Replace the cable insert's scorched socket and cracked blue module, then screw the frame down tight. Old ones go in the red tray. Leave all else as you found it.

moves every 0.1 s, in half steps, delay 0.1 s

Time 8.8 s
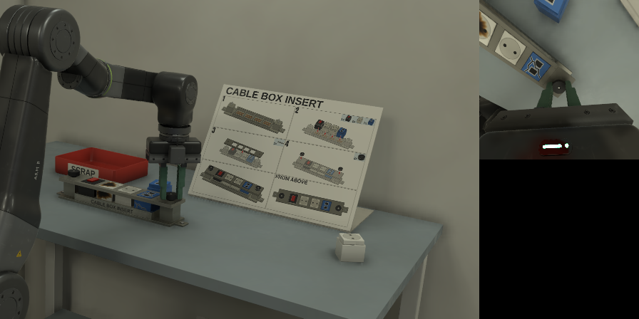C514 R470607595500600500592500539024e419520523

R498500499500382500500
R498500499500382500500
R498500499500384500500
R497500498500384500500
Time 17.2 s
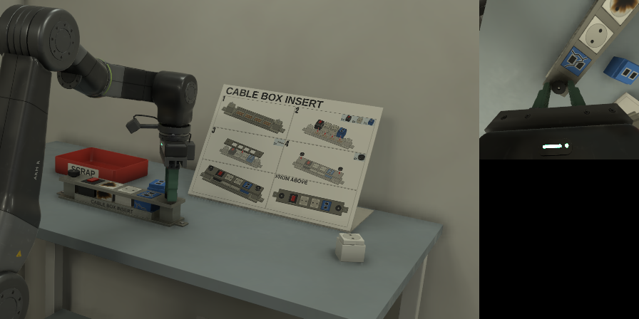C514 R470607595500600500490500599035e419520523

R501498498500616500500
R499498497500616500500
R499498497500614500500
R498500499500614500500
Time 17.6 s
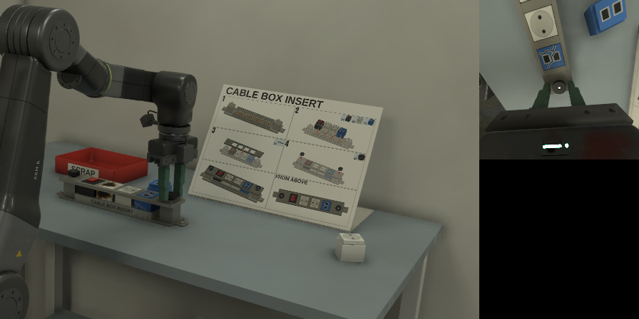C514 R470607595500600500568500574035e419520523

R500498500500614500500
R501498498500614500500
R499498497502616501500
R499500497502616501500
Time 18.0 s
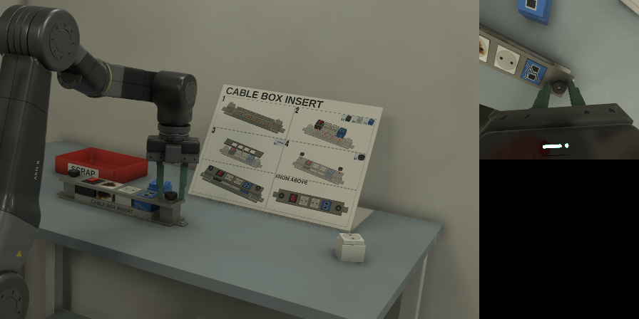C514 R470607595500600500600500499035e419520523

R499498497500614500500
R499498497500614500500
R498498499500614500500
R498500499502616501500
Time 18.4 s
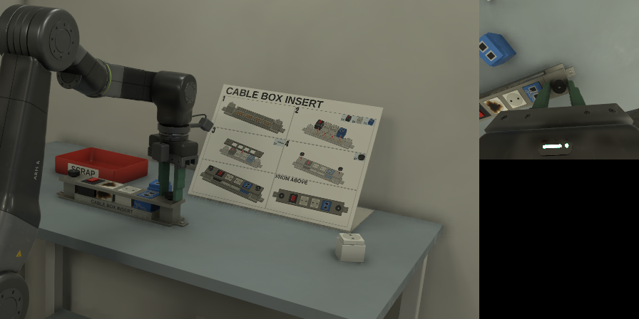C514 R470607595500600500565500424035e419520523

R501500498502616501500
R501498498500614500500
R499498497500614500500
R499498497500614500500
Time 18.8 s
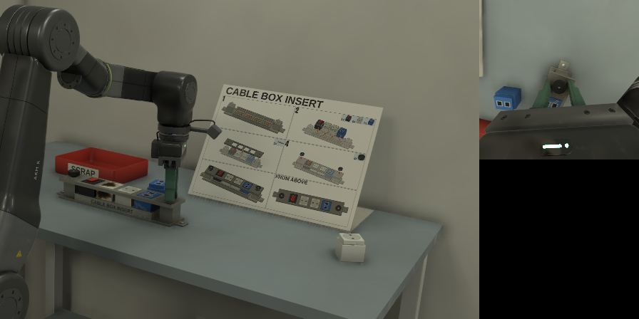C514 R470607595500600500486500401035e419520523

R499498497502616501500
R500498500502616501500
R499498497500614500500
R499500497500614500500
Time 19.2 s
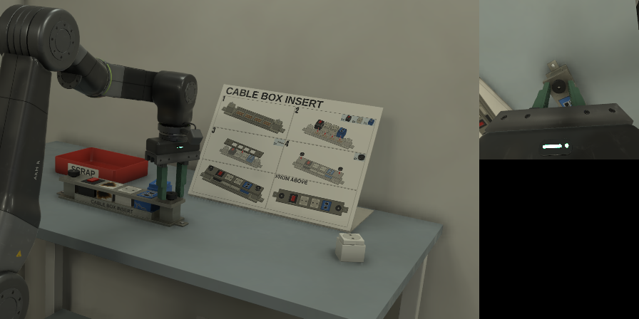C514 R470607595500600500417500445035e419520523

R499500497500608500465
R499498497500568500500
hold
R500498500500504500500
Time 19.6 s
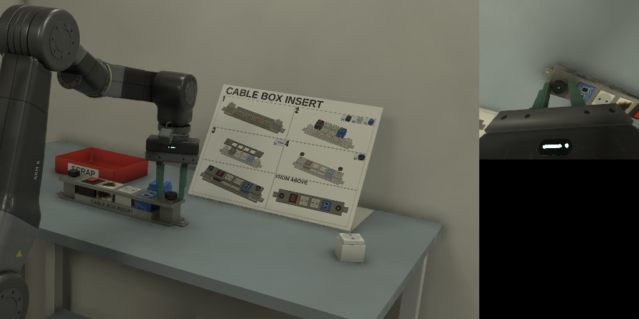C514 R470607595500600500400500503027e419520523

R498500499
hold
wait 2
R498500499502492501500
R498500499502452501500
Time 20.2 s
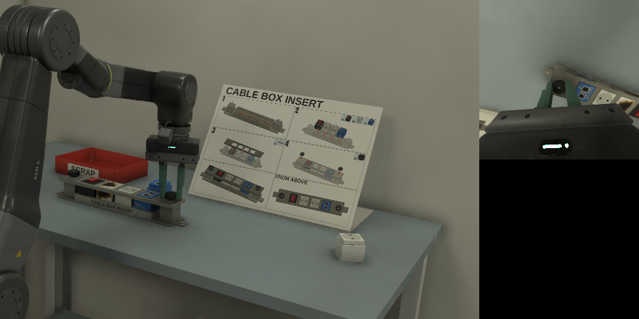C514 R470607595500600500400500504024e419520523

R498500499500410500500
R498500499500390500500
R498500499500386500500
R498500499500384500500
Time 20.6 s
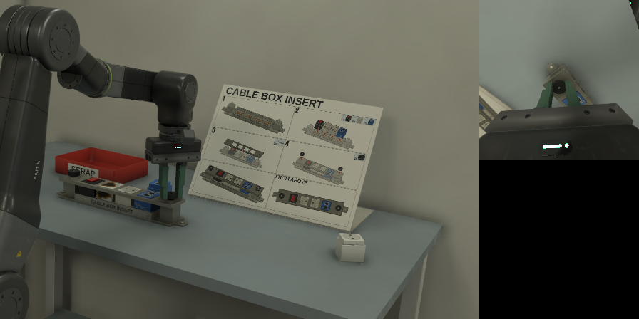C514 R470607595500600500418500443024e419520523

R498500499500384500500
R498500499500384500500
R498500499500384500500
R498500499500384500500
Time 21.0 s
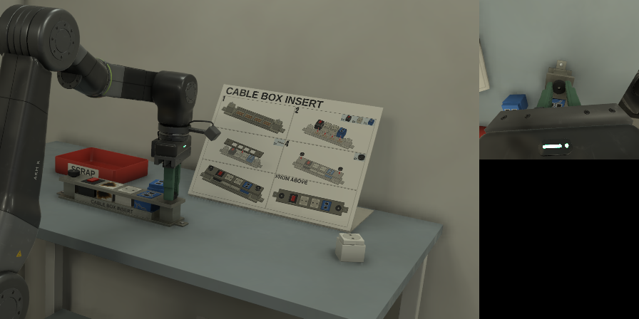C514 R470607595500600500489500401024e419520523

R498500499500384500500
R498500499500384500500
R498500499498384499500
R498500499498384499500
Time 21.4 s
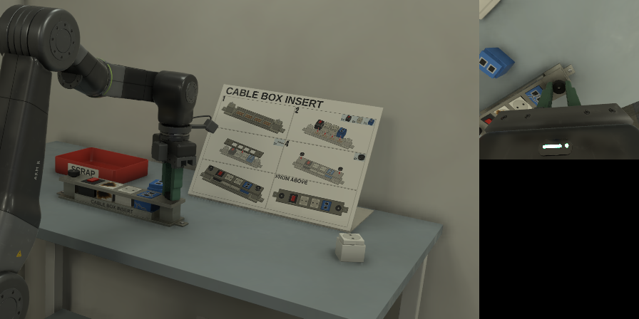C514 R470607595500600500567501426024e419520523

R498500499500384500500
R498500499500386500500
R499500497501386498500
R499500497501384498500
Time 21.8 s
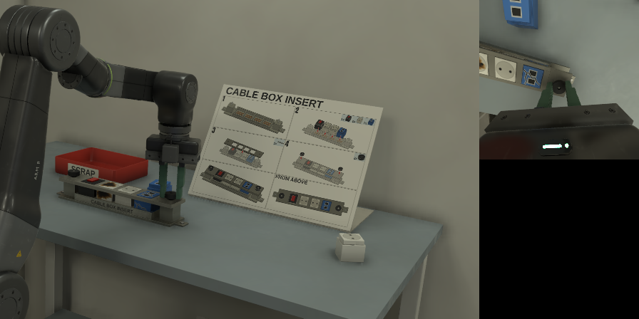C514 R470607595500600500600500501024e419520523

R499500497500384500500
R499500497500386500500
R498500499501386498500
R498500499501384498500
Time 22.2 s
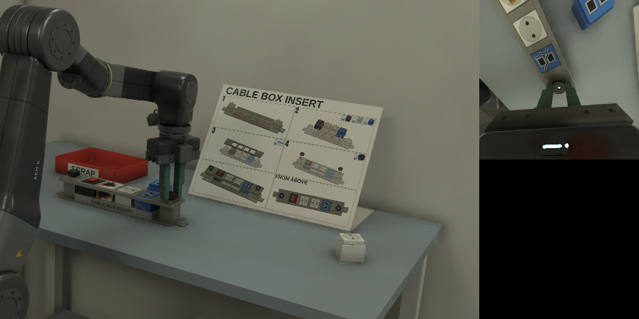C514 R470607595500600500566500575024e419520523

R498500499500384500500
R499500497500386500500
R499500497500386500500
R498500499500384500500
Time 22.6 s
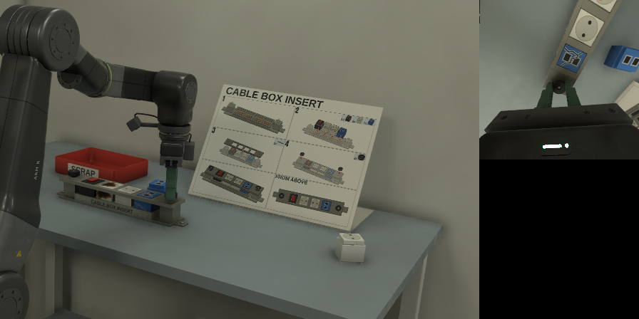C514 R470607595500600500498500600024e419520523

R498500499500392500511
R498500499500432500500
hold
R498500499500496500500
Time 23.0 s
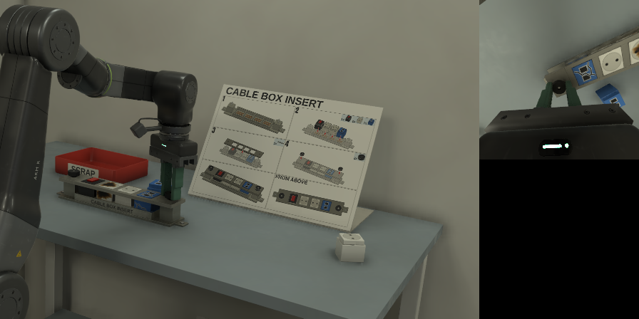C514 R470607595500600500432500573035e419520523

hold
hold
R501498498500548500500
R501498498500594500500
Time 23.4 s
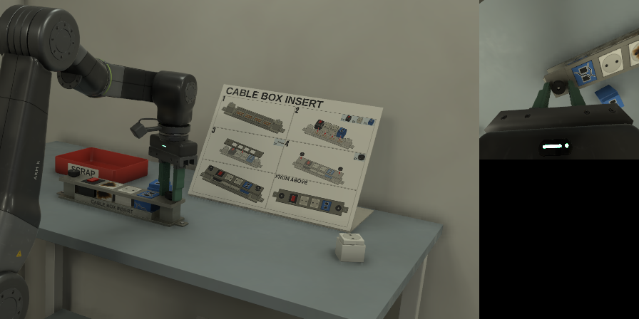C514 R469607595500600500434500575035e419520523

R499498497500614500500
R499498497500614500500
R499498497500614500500
R501498498500616500500
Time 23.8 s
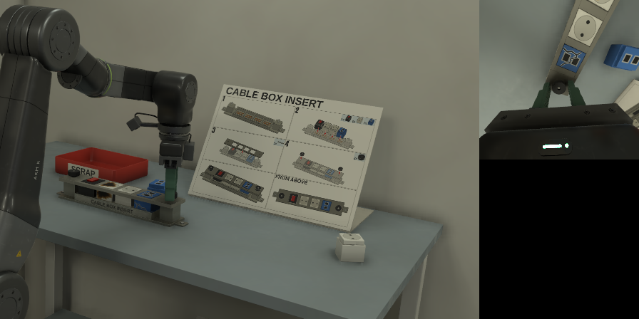C514 R470607595500600500510500599035e419520523

R499500497500616500500
R499500497500614500500
R499498497500614500500
R500498500500614500500
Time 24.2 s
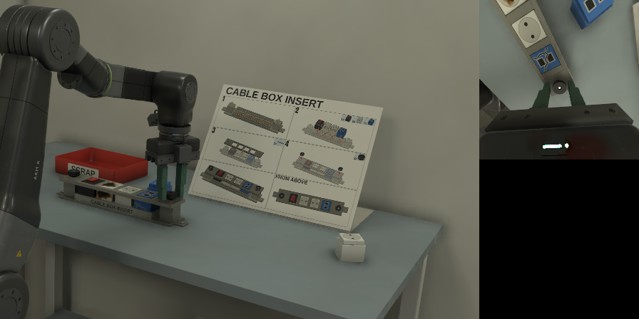C514 R470607595500600500581500558035e419520523

R500498500500616500500
R499498497500616500500
R499498497500614500500
R499500497500614500500
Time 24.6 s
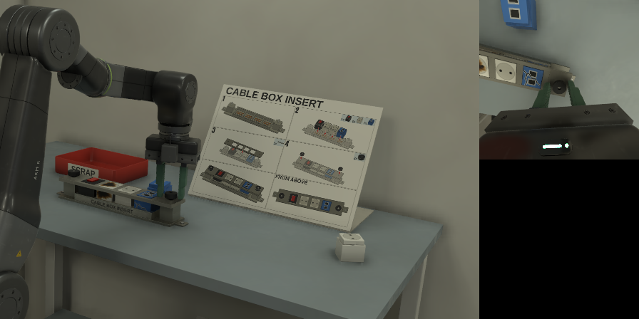C514 R470607595500600500597500477035e419520523

R499500497500614500500
R499498497500614500500
R498498499500616500500
R500498500502616501500
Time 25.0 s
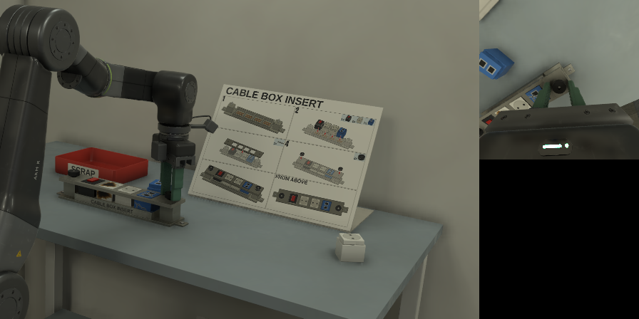C514 R470607595500600500548500412035e419520523

R501498498502614501500
R499498497500614500500
R499500497500616500500
R499500497500616500500
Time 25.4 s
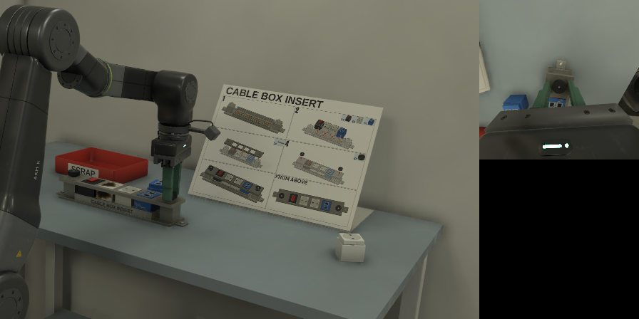C514 R470607595500600500466500406035e419520523

R499498497500614500500
R499498497500614500500
R501498498500614500500
R501498498500608500465
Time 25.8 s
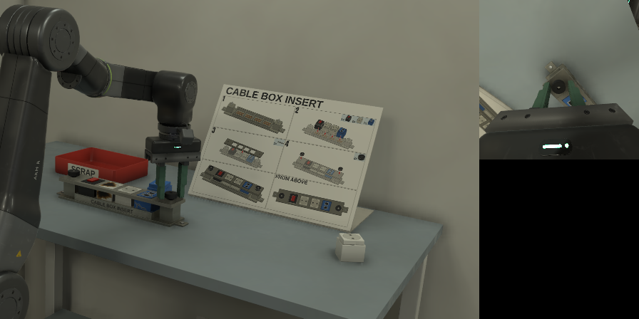C514 R470607595500600500407500463035e419520523

R498498499500568500500
R498500499
R499500497501504498500
hold
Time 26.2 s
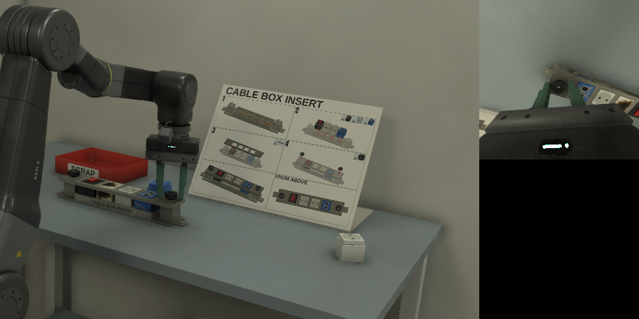C514 R470607595500600500400500503029e419520523

hold
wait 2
R499498497500492500500
R499498497500452500500
R499498497500410500500
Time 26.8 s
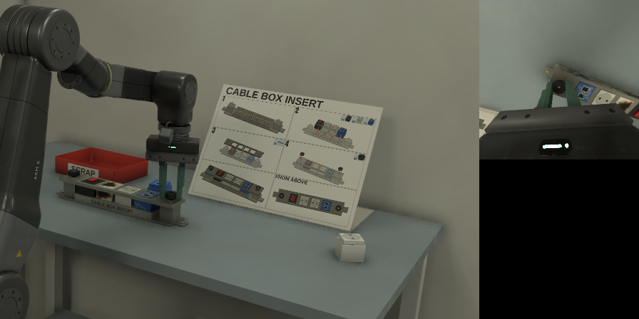C514 R470607595500600500400500498024e419520523

R499498497500390500500
R499498497500386500500
R499498497500384500500
R499498497500384500500
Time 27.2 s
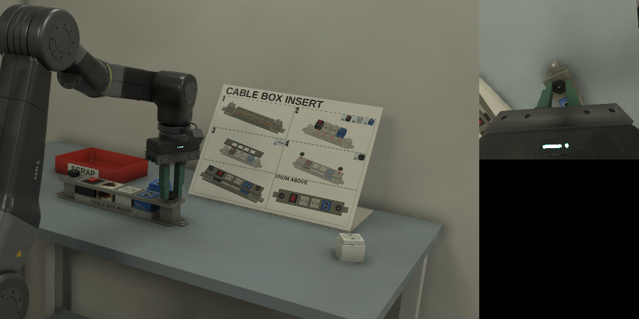C514 R470607595500600500432500427024e419520523

R499498497500386500500
R499498497500386500500
R499498497500384500500
R499498497500384500500
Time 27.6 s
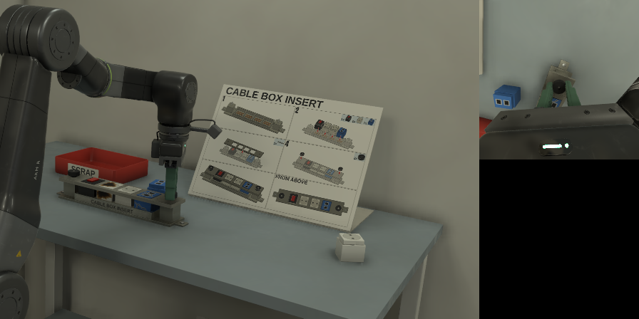C514 R470607595500600500510500400024e419520523

R498498499500386500500
R498498499501386498500
R498498499501384498500
R498498499500384500500
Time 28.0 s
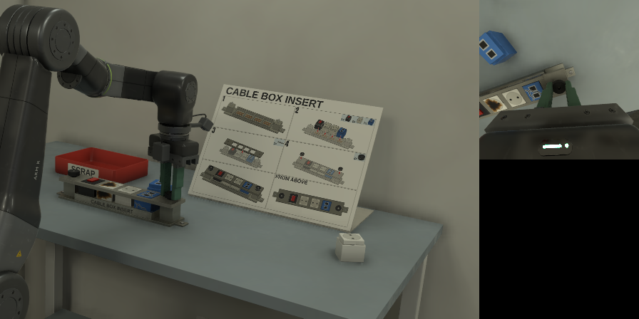C514 R470607595500600500581500441024e419520523

R498498499500386500500
R498498499501386498500
R498498499501384498500
R498498499500384500500
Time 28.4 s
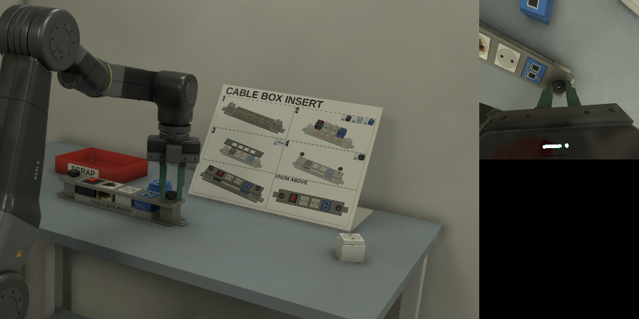C514 R470607595500600500598500522024e419520523

R498498499500386500500
R498498499501386498500
R498498499501384498500
R498498499500384500500
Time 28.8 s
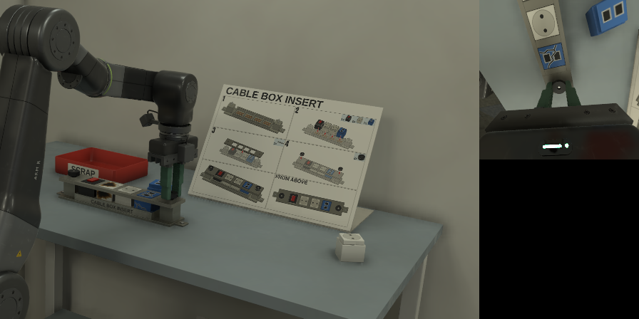C514 R470607595500600500548500587024e419520523

R498498499500386500500
R497498498500386500500
R497498498500384500500
R497498498500392500511
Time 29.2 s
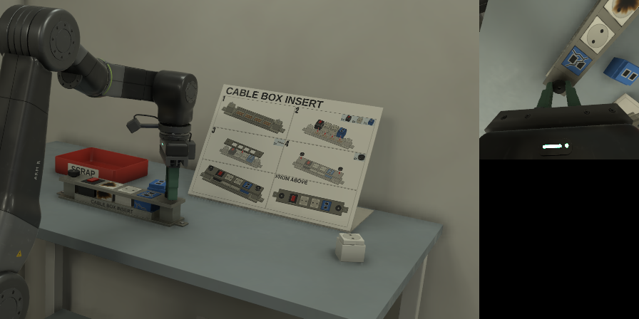C514 R470607595500600500477500597024e419520523

R497498498500432500500
R497498498500474500500
hold
hold
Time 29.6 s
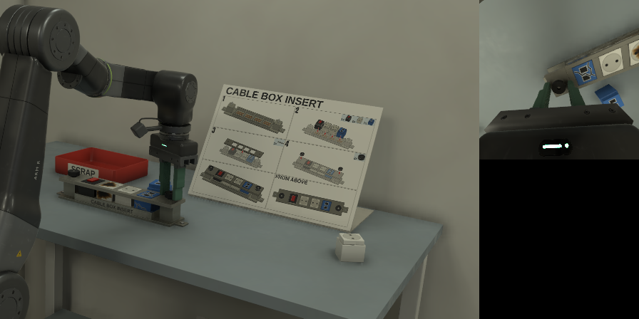C514 R470607595500600500431500573035e419520523

hold
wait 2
R501500498500548500500
R501500498500594500500
R499498497500614500500
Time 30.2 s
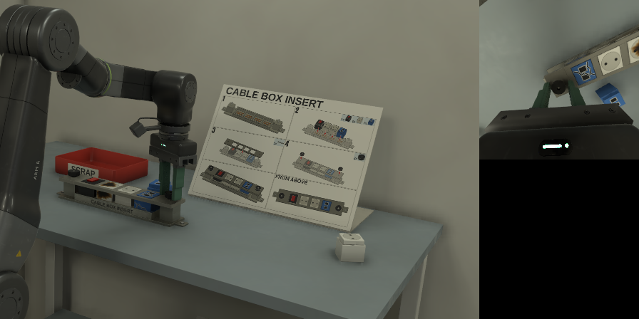C514 R470607595500600500441500581035e419520523

R499498497500614500500
R499498497500614500500
R501498498500616500500
R499498497500616500500
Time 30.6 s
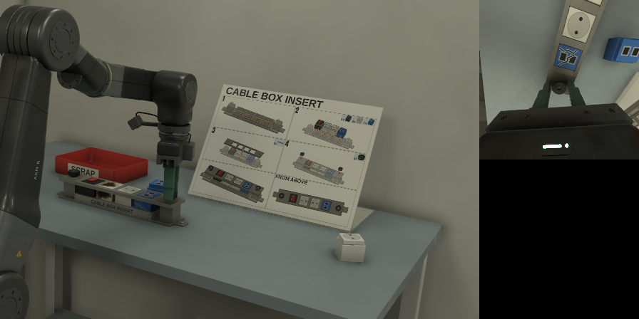C514 R470607595500600500521500598035e419520523

R499500497500614500500
R498500499500614500500
R500498500500614500500
R501498498500614500500
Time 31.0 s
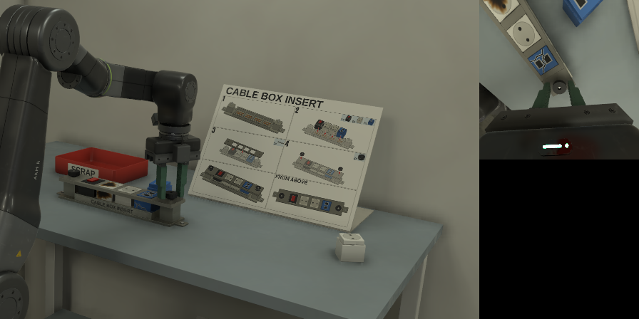C514 R470607595500600500587500549035e419520523

R499498497500616500500
R499498497500616500500
R499498497500614500500
R499500497500614500500
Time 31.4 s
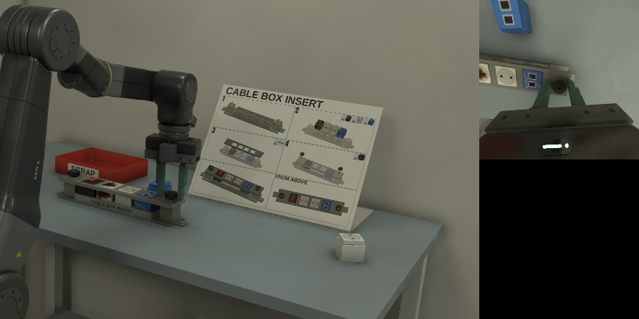C514 R470606595500600500594500467035e419520523

R499500497500616500500
R499498497502616501500
R499498497503614499500
R501498498500614500500
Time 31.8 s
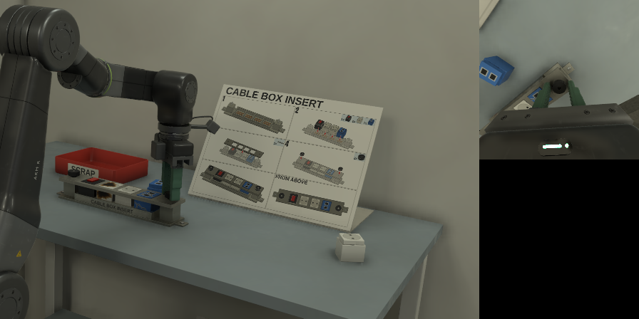C514 R470607595500600500538500407035e419520523

R500498500500614500500
R500498500500614500500
R499498497500616500500
R499500497500616500500
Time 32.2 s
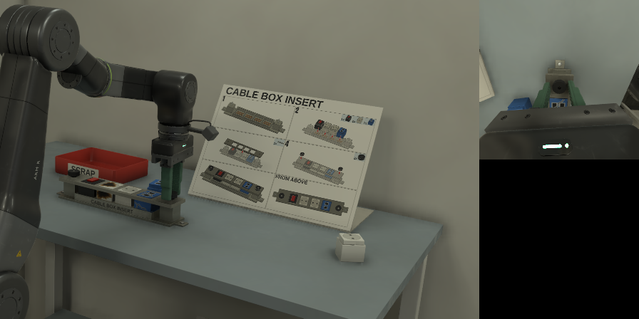C514 R470606595500600500456500410035e419520523

R499500497500614500500
R498498499502614501500
R498498499502608501465
R499498497500568500500
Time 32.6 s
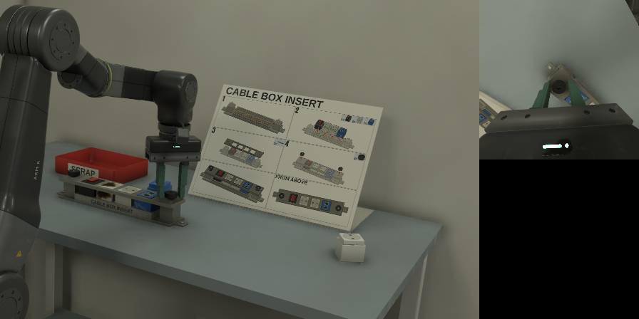C514 R470607595500600500404500473035e419520523

hold
R501500498500504500500
hold
hold
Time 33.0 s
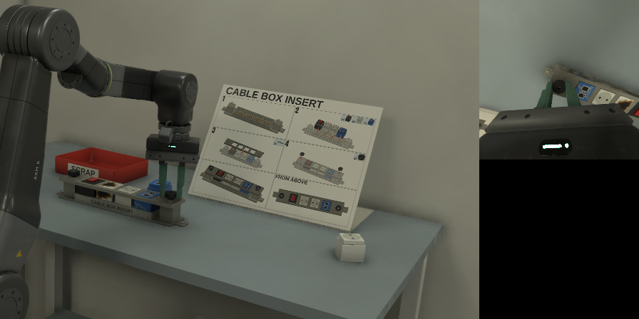C514 R470606595500600500400500503024e419520523

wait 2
R498500499500492500500
R498500499500452500500
R498500499500410500500
R499500497500390500500
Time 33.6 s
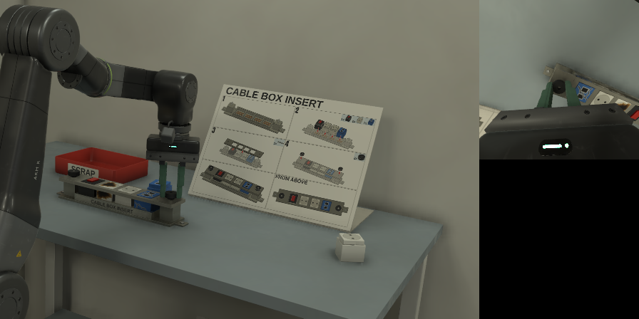C514 R470606595500600500401500489024e419520523

R499500497500386500500
R499500497500386500500
R498500499500386500500
R498500499500384500500
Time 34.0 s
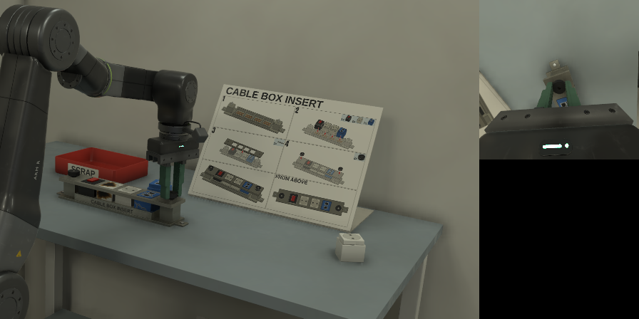C514 R470606595500600500440500420024e419520523

R498500499500384500500
R498500499500386500500
R498500499500386500500
R498500499500384500500
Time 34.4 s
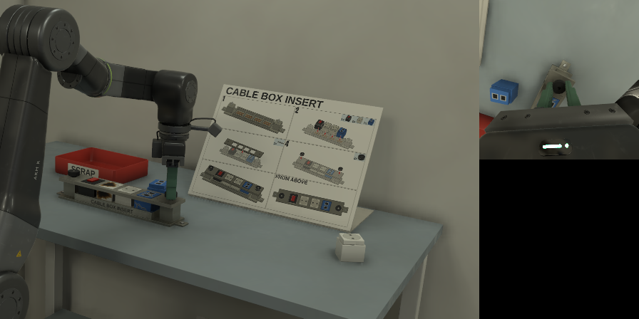C514 R470606595500600500520500402024e419520523

R498500499500384500500
R498500499500384500500
R498500499500386500500
R498500499500386500500
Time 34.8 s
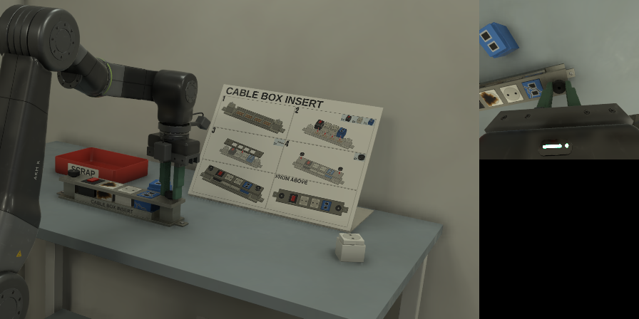C514 R470606595500600500587500451024e419520523

R498500499500384500500
R498500499500384500500
R498500499500386500500
R498500499500386500500
